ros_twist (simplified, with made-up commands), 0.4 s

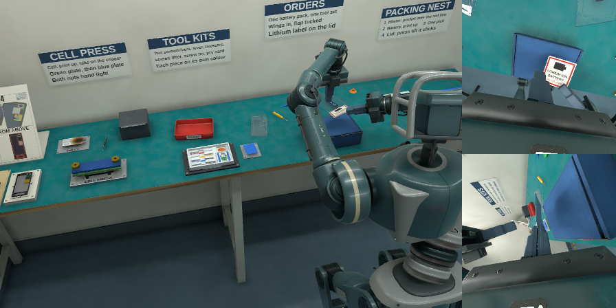R 518 -7 143, 47 81 -34, -16 -30 -94, 0. L 557 68 190, 1 1 -100, 1 -100 -1, 0. Base. Camera -745 653 1119, 75 -11 -65, -19 -98 -5

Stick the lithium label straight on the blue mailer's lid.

right_twist: {linear: {x: -0.013, y: 0.039, z: -0.047}, angular: {x: 0.00, y: 0.00, z: 0.00}}
right_gripper: {position: 0.000}
left_twist: {linear: {x: 0.008, y: -0.002, z: -0.073}, angular: {x: 0.00, y: 0.00, z: 0.00}}
left_gripper: {position: 0.000}
cmd_vel: {linear: {x: 0.000, y: 0.001}, angular: {z: 0.001}}
